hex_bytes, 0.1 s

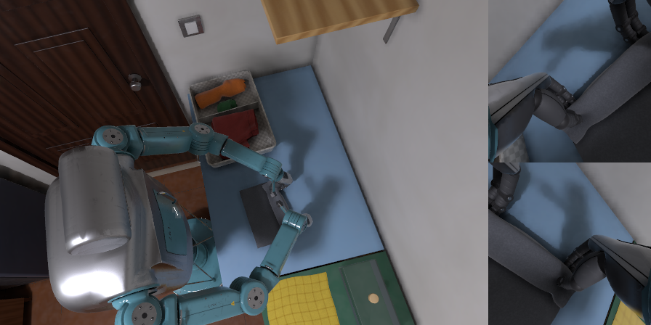R 115 1220 203, -35 93 -11, 88 37 30, 17, tips 15 24 125, 21 59 126, 4 54 127. L 50 1222 367, -36 93 -12, -88 -38 -29, 17, tips 15 -24 125, 21 -58 126, 4 -53 126. Base. Camera 2044, -7 93 37, 100 7 0

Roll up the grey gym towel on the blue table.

800800800800800800FFF80D8817D37F97B07D98057D07EA800800800800800800FDF800800800801813803800800800800800800
